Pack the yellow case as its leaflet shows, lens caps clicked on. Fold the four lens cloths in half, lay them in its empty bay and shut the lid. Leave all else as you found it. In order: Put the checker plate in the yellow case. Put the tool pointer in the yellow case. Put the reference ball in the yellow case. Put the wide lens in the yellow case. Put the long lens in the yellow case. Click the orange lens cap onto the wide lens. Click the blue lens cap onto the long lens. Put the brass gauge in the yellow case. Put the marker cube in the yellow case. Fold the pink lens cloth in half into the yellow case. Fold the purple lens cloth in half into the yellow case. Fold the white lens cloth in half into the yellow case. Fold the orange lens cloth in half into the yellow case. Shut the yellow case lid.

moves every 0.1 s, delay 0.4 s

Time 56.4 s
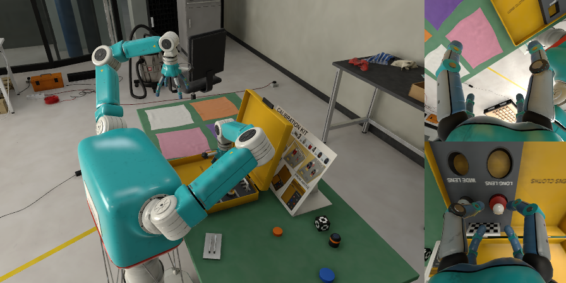C534 R506713511500600500541500591053t500466623i534500623m500533623r467500623e525635444 L451649573500600500551500414126t500573623i573500623m500427623r427500623e382616581

R522498461499494500500t500499500i501500500m500501500r499500500e510498461
R522498461500494500500
R522498462500493499500i501500500m500501500r499500500
R522498461500493500500
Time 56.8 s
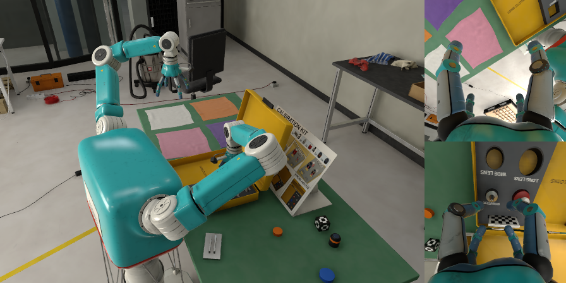C534 R515707495500600501532499595056t500465623i534500623m500534623r466500623e531632427 L451649573500600500551500414126t500573623i573500623m500427623r427500623e382616581

R522498462499493500500t500499500i501500500m500501500r499500500
R523498462499494500500e499502461
R523498463500494500500i501500500m500501500r499500500
R527498466500493500500
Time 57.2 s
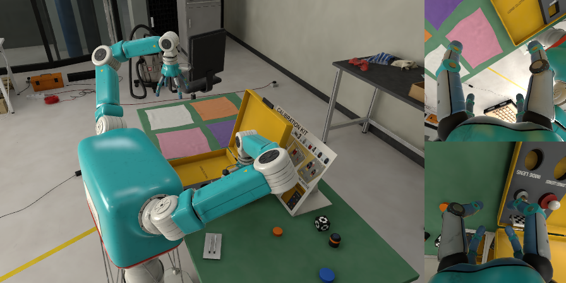C534 R525707478501600501522499598057t500465623i535500623m500535623r465500623e535632410 L451649573500600500551500414126t500573623i573500623m500427623r427500623e382616581

R532499469500492500500
R536499476500492499500
R539499482499492499500
R542499486499491500500
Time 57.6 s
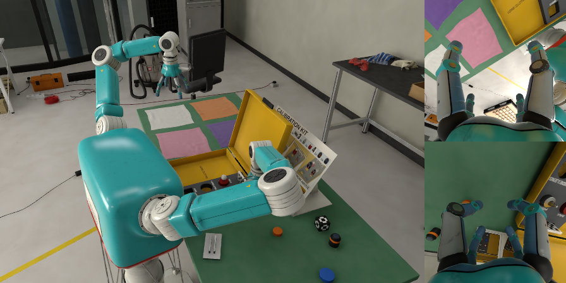C534 R533706464500600500514500599059t500464623i536500623m500536623r464500623e535633392 L451649573500600500551500414126t500573623i573500623m500427623r427500623e382616581

R542500488500491500500e502505499
R542500488500491499500
R542499488500491499500
R542499488500492499500
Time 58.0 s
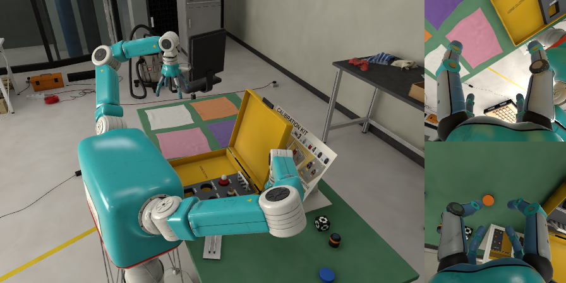C534 R550706451500600500500500600059t500464623i536500623m500536623r464500623e534638382 L451649573500600500551500414126t500573623i573500623m500427623r427500623e382616581

R543500488500492499500
R542500489500491499500
R542499488500491500500
R542500488500491500500
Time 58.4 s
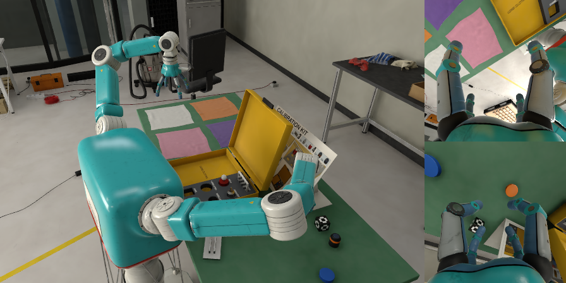C534 R568707446500600500487500599059t500464623i536500623m500536623r464500623e535641382 L451649573500600500551500414126t500573623i573500623m500427623r427500623e382616581

R540502489500491499500
R533508491500493499500
R523513495500496499500e505511518
R512515498
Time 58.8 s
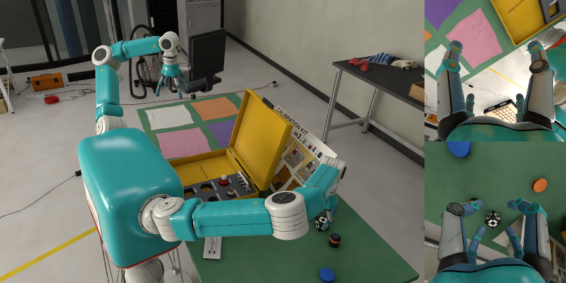C534 R587707441500600501475499597059t500464623i536500623m500536623r464500623e539645387 L451649573500600500551500414126t500573623i573500623m500427623r427500623e382616581

R505512500
R501507500
hold
hold
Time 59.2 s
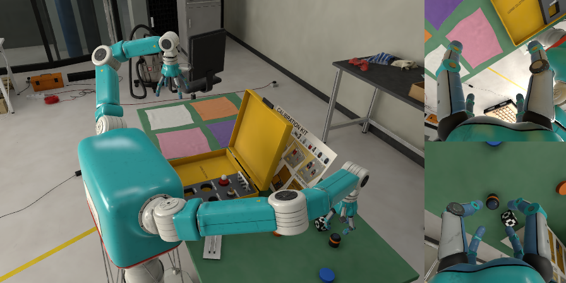C534 R601711437499600501465499594059t500464623i536500623m500536623r464500623e542651395 L451649573500600500551500414126t500573623i573500623m500427623r427500623e382616581

hold
R499501499
R499505500
R499510500
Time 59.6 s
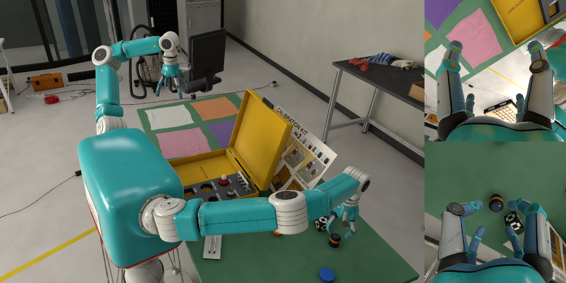C534 R602715437500600501465499594059t500464623i536500623m500536623r464500623e542653397 L451649573500600500551500414126t500573623i573500623m500427623r427500623e382616581

R499513501i499500500r501500500
R499517501t500504499i494500499m500494499r506500499
R499519500t500503500i496500500m500497500r503500500
R499518500i496500500m500497500r503500500
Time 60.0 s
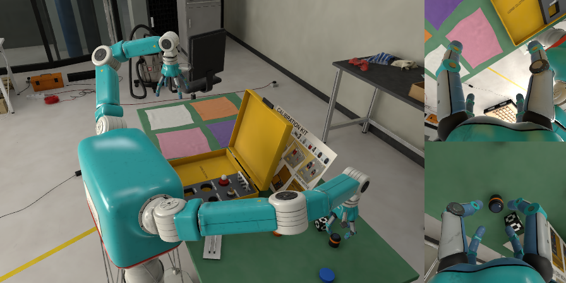C534 R602716437500600501465499594059t500464623i536500623m500536623r464500623e542654396 L451649573500600500551500414126t500573623i573500623m500427623r427500623e382616581

R499515500t500506499i491500498m500492499r508500498
R499510500t500501500i498500500m500499500r501500500
R499507500t500505499i493500498m500494499r507500499
Rt500500501i503500501m500501501r498500501
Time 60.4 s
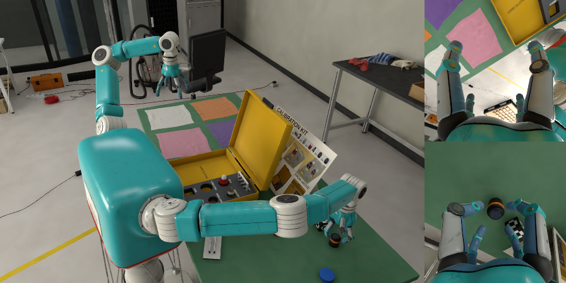C534 R602724438500600501465499594054t500466623i533500623m500533622r467500623e543657397 L451649573500600500551500414126t500573623i573500623m500427623r427500623e382616581

R499500499
hold
hold
Rt500505500i495500500m500495500r504500500
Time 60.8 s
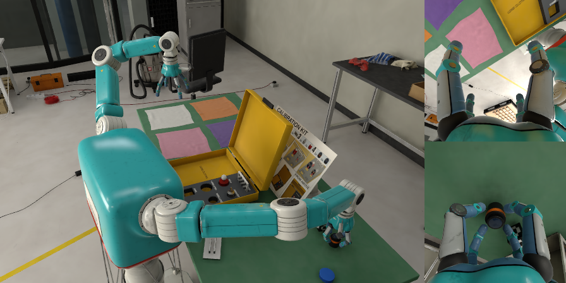C534 R602729438500600501465499594047t500469623i528500622m500530622r471500622e543660397 L451649573500600500551500414126t500573623i573500623m500427623r427500623e382616581

Ri495500500
Rt500506500i495500500m500495500r504500500
Rt500506500i495500500m500495500r504500500
Rt500505500i495500500m500495500r504500500
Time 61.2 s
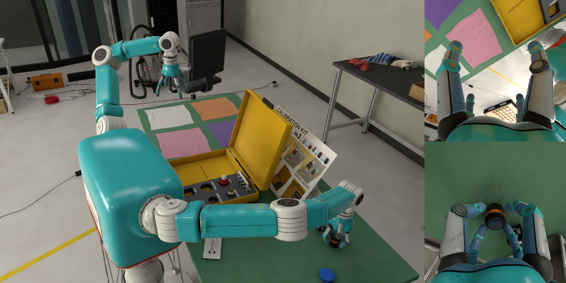C534 R602730438500600501465499594047t500470623i530500623m500530623r469500623e543660397 L451649573500600500551500414126t500573623i573500623m500427623r427500623e382616581

Rt500506500i495500500m500495500r504500500
Rt500500499i495500500m500500499r504500501
Rt500503499i498500499m500497499r501500500
Rt500507497i492500496m500490496r507500497
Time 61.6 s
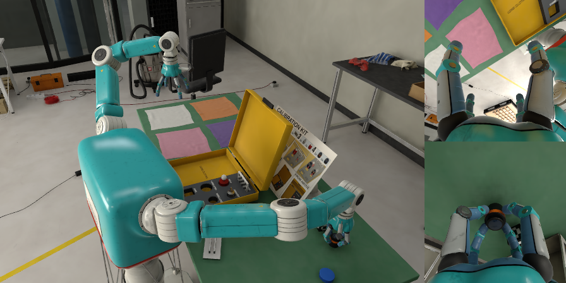C534 R602730438500600501465499594035t500476623i525500623m500525623r474500623e543660397 L451649573500600500551500414126t500573623i573500623m500427623r427500623e382616581

Rt500512495i486500493m500484493r514500493
Rt500513494i483500492m500481492r517500492
Rr516500493
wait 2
R499492500
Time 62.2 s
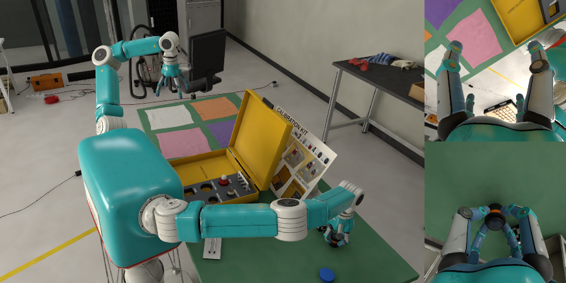C534 R602730438500600501465499594031t500479623i521500623m500523623r477500623e543660397 L451649573500600500551500414126t500573623i573500623m500427623r427500623e382616581

R499484499
R499476499
R498470499e496483497
R494463500
R490459502
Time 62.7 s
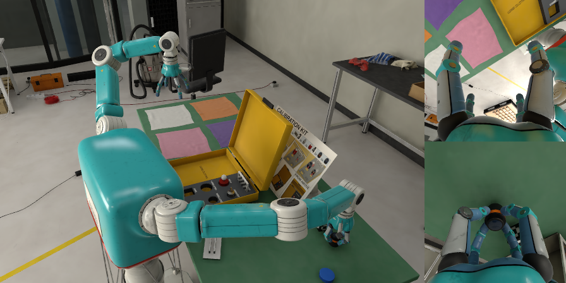C534 R602728438500600501465499594030t500479623i521500623m500522623r478500623e543660397 L451649573500600500551500414126t500573623i573500623m500427623r427500623e382616581

R478469508500504500500
R467481514500508500500
R460491517500509500500e493483487
R458495518500509500500
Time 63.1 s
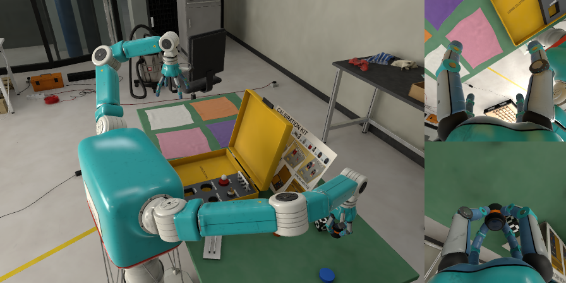C534 R600715438500600501465499594030t500479623i521500623m500522623r478500623e542653395 L451649573500600500551500414126t500573623i573500623m500427623r427500623e382616581

R457497518500509501500
R458498518500509501500
R458498518500509501500
R458497519500508500500
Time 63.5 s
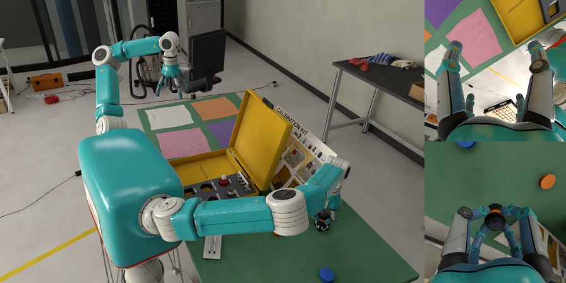C534 R586708444501600500475500597030t500479623i521500623m500522623r478500623e539646390 L451649573500600500551500414126t500573623i573500623m500427623r427500623e382616581

R458497519500508500500e497489505
R458497519501509501500e497488508
R458498518501509501500
R458498518500509500500
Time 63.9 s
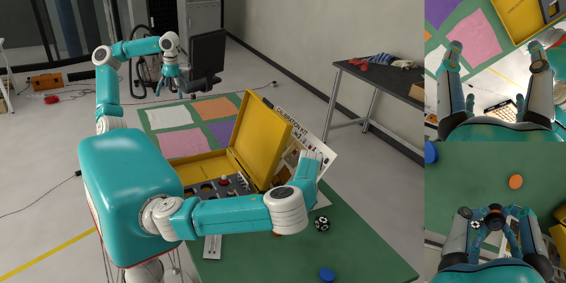C534 R569708452501600500488500599030t500479623i521500623m500522623r478500623e537642387 L451649573500600500551500414126t500573623i573500623m500427623r427500623e382616581

R458497519500509500500
R458497519500509501500
R458497518500508501500
R458498518500508500500e496489523
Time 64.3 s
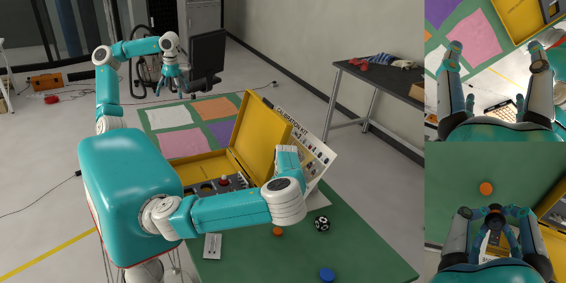C534 R551707460501600500501500600030t500479623i521500623m500522623r478500623e536637390 L451649573500600500551500414126t500573623i573500623m500427623r427500623e382616581

R458498518500509500500e495487525
R458497518500509500500e494489527
R458497519500509501500e493489529
R459498518500509501500
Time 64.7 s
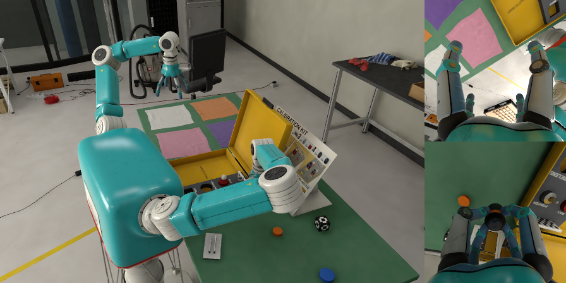C534 R533707469501600500513500599030t500479623i521500623m500522623r478500623e536634397 L451649573500600500551500414126t500573623i573500623m500427623r427500623e382616581

R458497518500509500500
R458498518500508500500
R460503518501508500500
R464509516501508500500
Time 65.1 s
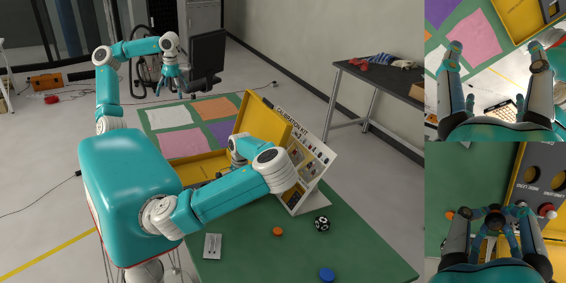C534 R515707477500600500527500596030t500479623i521500623m500522623r478500623e533629409 L451649573500600500551500414126t500573623i573500623m500427623r427500623e382616581

R476517510500505500500
R489523504e497507519
R497522500500501501500e500508511
R499516500
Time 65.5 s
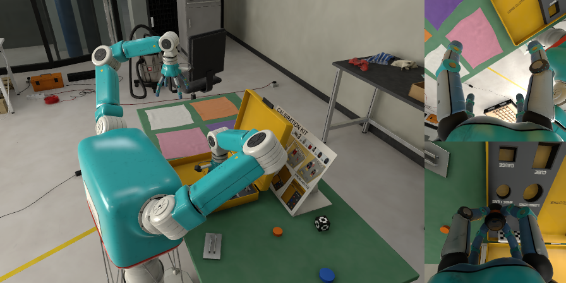C534 R498708485501600500538500592030t500479623i521500623m500522623r478500623e529625424 L451649573500600500551500414126t500573623i573500623m500427623r427500623e382616581

R499508499
hold
hold
hold
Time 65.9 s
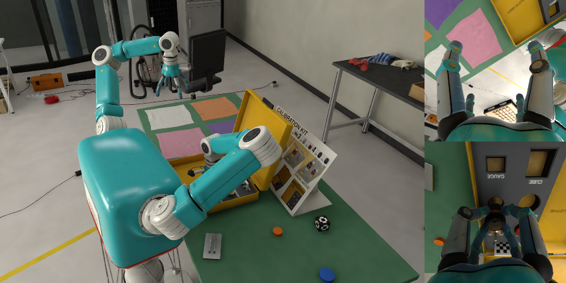C534 R494717487500600500542500591030t500479623i521500623m500522623r478500623e527627433 L451649573500600500551500414126t500573623i573500623m500427623r427500623e382616581

R500499500
R499501500
R498503500
R498504500
R499504500
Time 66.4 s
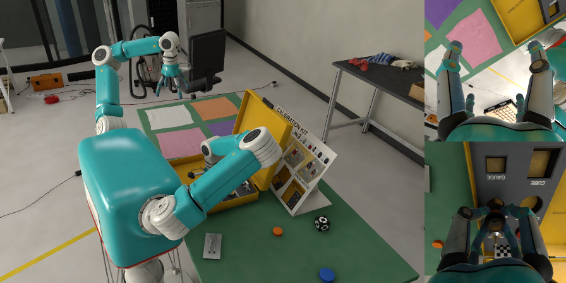C534 R494718487500600500542500591030t500479623i521500623m500522623r478500623e527629434 L451649573500600500551500414126t500573623i573500623m500427623r427500623e382616581

R499504499
R499504499
R499504499
R500504500
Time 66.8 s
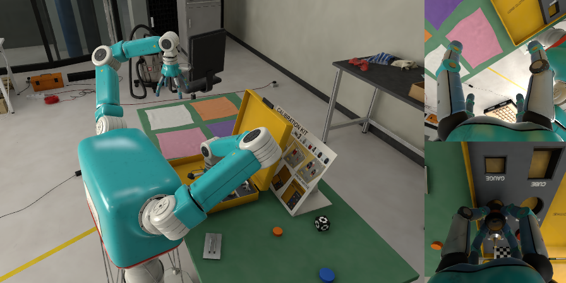C534 R493720487500600500542500591030t500479623i521500623m500522623r478500623e527630435 L451649573500600500551500414126t500573623i573500623m500427623r427500623e382616581

R500504500
R499504500
R499504500
R499503499
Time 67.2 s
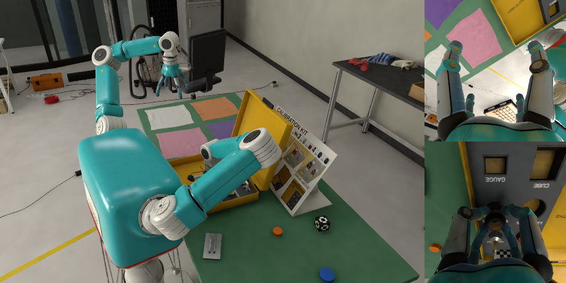C534 R493722487500600500542500591030t500479623i521500623m500522623r478500623e528631436 L451649573500600500551500414126t500573623i573500623m500427623r427500623e382616581

R500503499
R500503499
R500502500
R499501500
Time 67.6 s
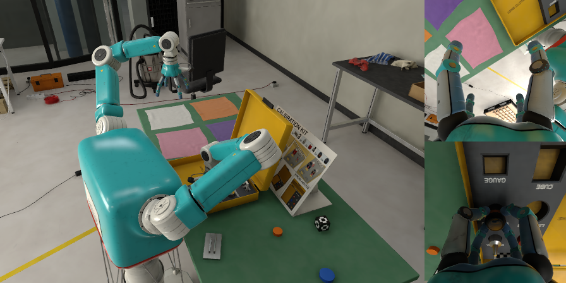C534 R493724487500600500542500591030t500479623i521500623m500522623r478500623e528632437 L451649573500600500551500414126t500573623i573500623m500427623r427500623e382616581

R499501500
R499501499t500512495i484500493m500483493r516500492
R500501499
R499501500
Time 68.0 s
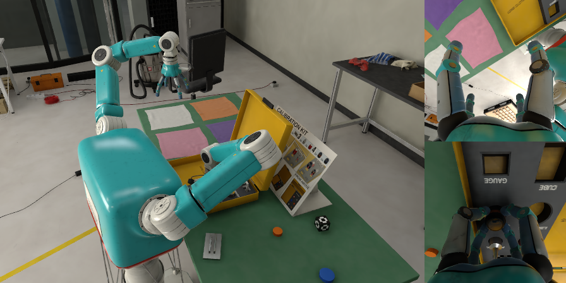C534 R493726487500600500542500591030t500479623i521500623m500522623r478500623e528633437 L451649573500600500551500414126t500573623i573500623m500427623r427500623e382616581

R499501500
R500499500
hold
hold
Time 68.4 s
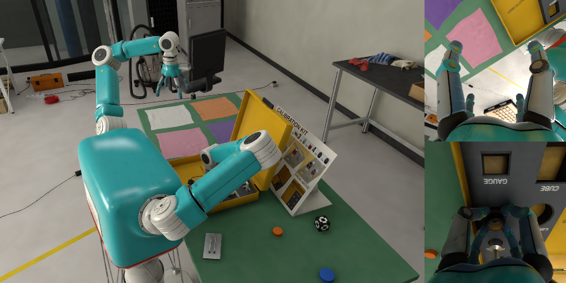C534 R493728487500600500542500591030t500479623i521500623m500522623r478500622e528634438 L451649573500600500551500414126t500573623i573500623m500427623r427500623e382616581

hold
hold
hold
R499499500t500509496i489500495m500488495r511500495
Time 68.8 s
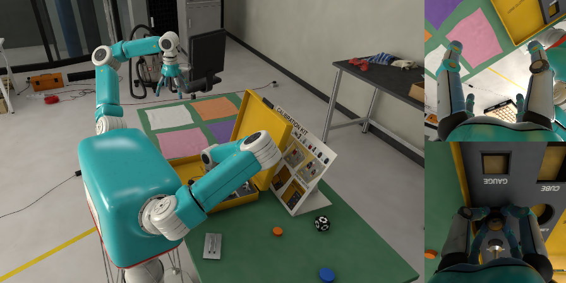C534 R493728487500600500542500591030t500479623i521500623m500522623r478500622e528634438 L451649573500600500551500414126t500573623i573500623m500427623r427500623e382616581

Rt500502499i497500499m500496499r503500499
Rt500499500i501500500m500501500r499500500
Rt500498500i502500500m500502500r498500500
Rt500497500i503500500m500504500r497500500
Rt500495500i504500500m500505500r496500500
Rt500493500i505500500m500507500r495500500
Rt500493500i505500500m500506500r497500500
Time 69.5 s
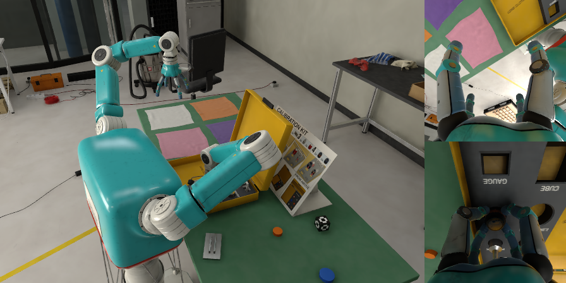C534 R493728487500600500542500591033t500477623i523500623m500524623r476500623e528634438 L451649573500600500551500414126t500573623i573500623m500427623r427500623e382616581

Rt500494500m500505500
Rt500499500m500504500
Rt500501500
Rt500503499i497500499m500497499r503500499
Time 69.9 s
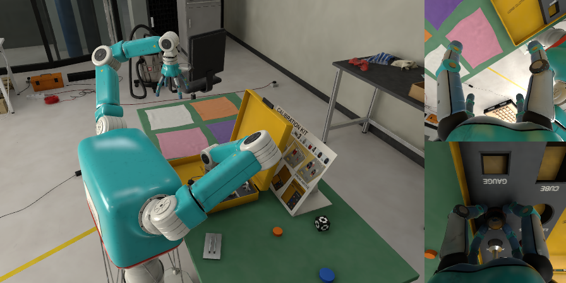C534 R493728487500600500542500591041t500473623i526500623m500528623r472500623e528634438 L451649573500600500551500414126t500573623i573500623m500427623r427500623e382616581

Rt500506498i492500498m500491498r508500498
Rt500509497i487500496m500486496r512500496
Rt500499501i503500501m500501501r497500501
R499497499i508500502r492500502
R499491499i509500502m500507503r491500503
R500485500t500497501i505500501m500504501r495500501
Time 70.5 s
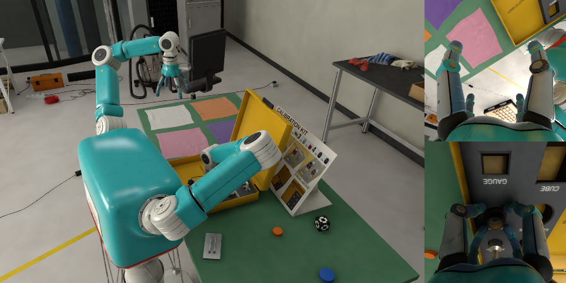C534 R493728487500600500542500591045t500471622i526500622m500529622r474500622e528634438 L451649573500600500551500414126t500573623i573500623m500427623r427500623e382616581

R500477500t500498500i502500500
R501471498t500497500i502500500m500502500r499500500
R506467491r499500500
R512468482t500497500i502500500m500503500r498500500
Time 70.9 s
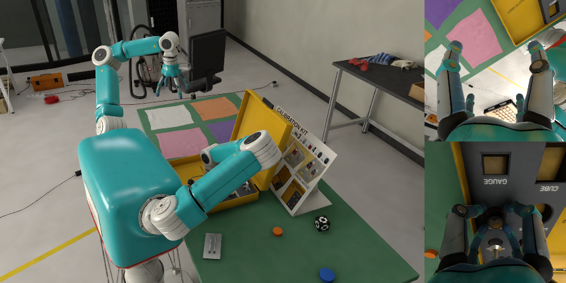C534 R493727487500600500542500591043t500472623i528500623m500528623r472500623e528633437 L451649573500600500551500414126t500573623i573500623m500427623r427500623e382616581

R519478473m500502500e506489461
R524490467t500498500i502500500m500503500r497500500e508495458
R527496464i502500500
R527498463t500498500i503500500m500502500r497500500
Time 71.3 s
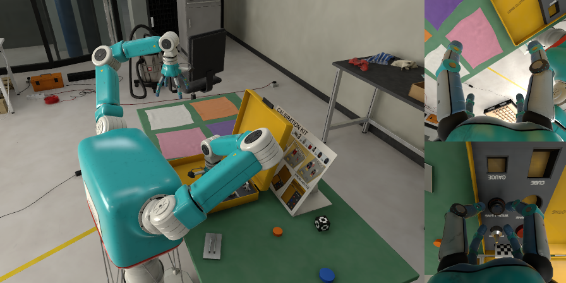C534 R494715485500600500542500591050t500468623i532500623m500532623r468500623e528628431 L451649573500600500551500414126t500573623i573500623m500427623r427500623e382616581

R526498464m500502500
R526498464t500497500i503500500m500503500r498500500
R527498464t500498500i502500500m500502500e498506452
R527498464t500497500i502500500m500503500r498500500e495507453
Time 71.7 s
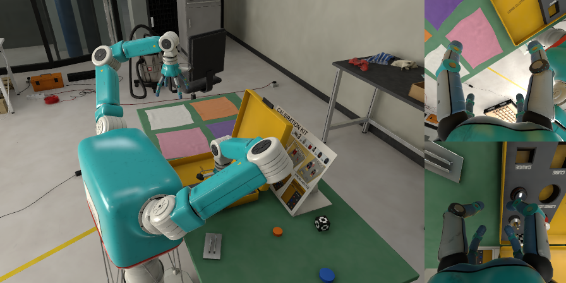C534 R504710472500600500542500591055t500466623i534500623m500534623r466500623e531626412 L451649573500600500551500414126t500573623i573500623m500427623r427500623e382616581

R526497464m500502500e493509453
R526498463t500498500i503500500m500503500r497500500e490511455
R525498462m500502500e487512456
R523498462t500498500e485513458
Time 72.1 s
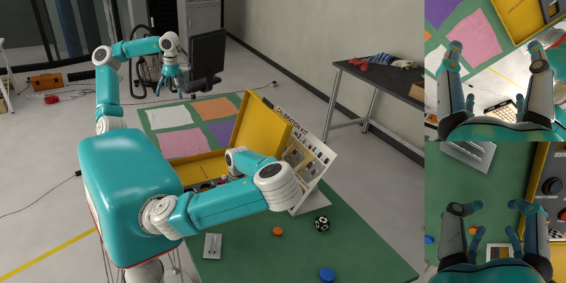C534 R516709457500600500542500591060t500463623i537500623m500537623r464500623e532629391 L451649573500600500551500414126t500573623i573500623m500427623r427500623e382616581

R519499460t500499500e482514458
R515499458t500499500i501500500m500501500r498500500e479516459
R513499457t500499500i501500500e475516460
R512499457i502500500m500502500e473516463
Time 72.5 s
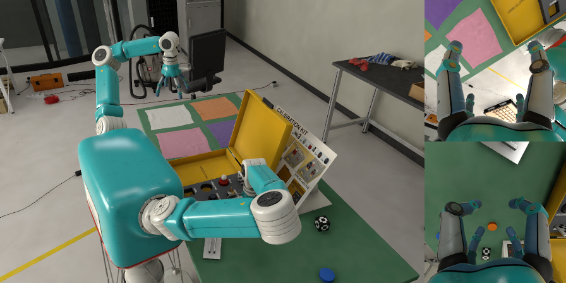C534 R527709441500600500542500591065t500461623i539500623m500539623r461500623e527633371 L451649573500600500551500414126t500573623i573500623m500427623r427500623e382617581

R511499457t500499500
R511499457t500499500r499500500
R511500456t500499500
R511500456t500498500i501500500m500501500r498500500
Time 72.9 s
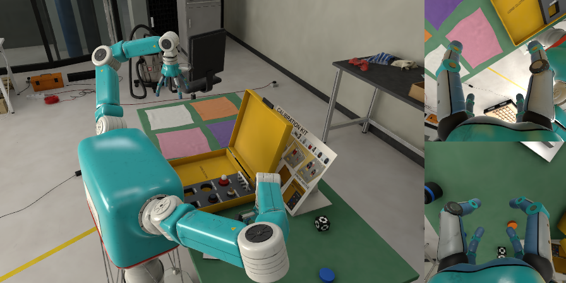C534 R534709423500600500542500591067t500460623i540500623m500540623r460500623e518640354 L451649573500600500551500414126t500573623i573500623m500427623r427500623e382616581

R511500456t500499500
R511501458r499500500e474515483
R509505465
R506509473
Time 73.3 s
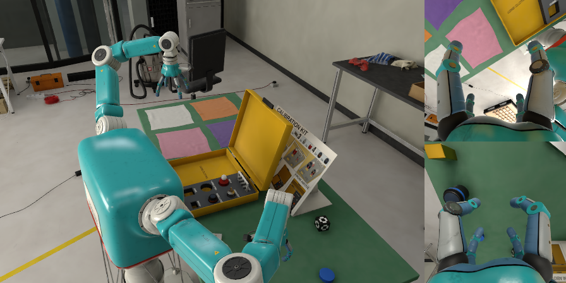C534 R539709404500600500542500591069t500459623i541500623m500541623r459500623e505648340 L451649573500600500551500414126t500573623i573500623m500427623r427500623e382616581

R503511482
R501511490
R500506496500500499500
R500501499
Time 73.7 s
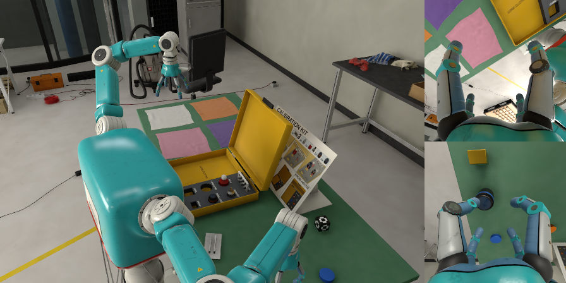C534 R543710387500600500542500591071t500458623i542500623m500542623r458500623e494654333 L451649573500600500551500414126t500573623i573500623m500427623r427500623e382616581

hold
hold
R500502500
R500505500
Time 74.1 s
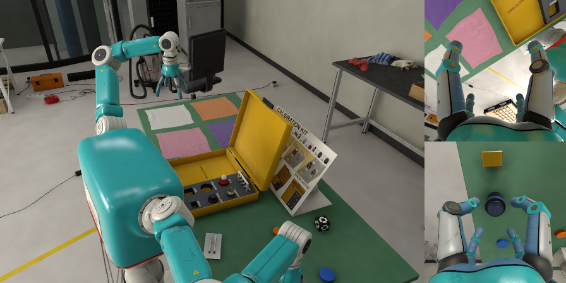C534 R544715382500600500542500591071t500458623i542500623m500542623r458500623e491655332 L451649573500600500551500414126t500573623i573500623m500427623r427500623e382616581

R500509500
R500512500t500501500i499500500m500499500r501500500
R501516500t500505499i493500499m500493499r507500499
R501518499t500503500i497500500m500497500r503500500
R500517499t500503500i496500500m500496500r504500500
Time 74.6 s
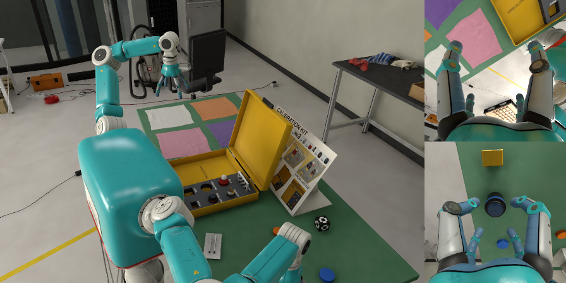C534 R544716382501600500542500591071t500458623i542500623m500542623r458500623e491654332 L451649573500600500551500414126t500573623i573500623m500427623r427500623e382616581

R499514499t500507499i491500498m500490498r510500498
R499510500t500501500i498500500m500498500r502500500
R500507500t500506499i492500499m500492499r508500499
Rt500498501i503500501m500504501r496500501
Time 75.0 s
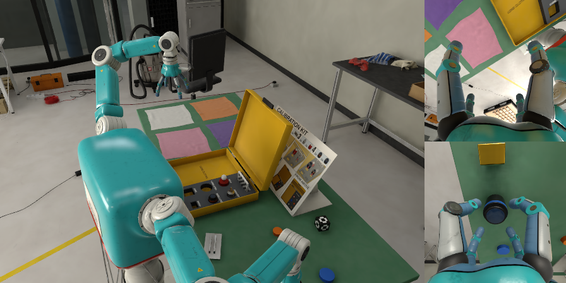C534 R544722382501600500542500591065t500460623i539500623m500539623r461500623e493653333 L451649573500600500551500414126t500573623i573500623m500427623r427500623e382616581

hold
Ri505500501
Rr498500500
Rt500505500i496500500m500496500r504500500
